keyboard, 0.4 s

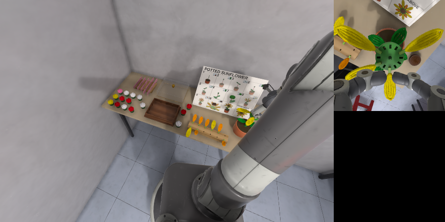R 522 587 391, 4 100 0, 99 -4 14, 8, tips 0 -17 158, 30 125 157, 0 15 160, -30 122 159. Base. Camera 811, 0 81 59, 100 0 0

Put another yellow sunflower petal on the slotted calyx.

> a65 r21 s42 e8
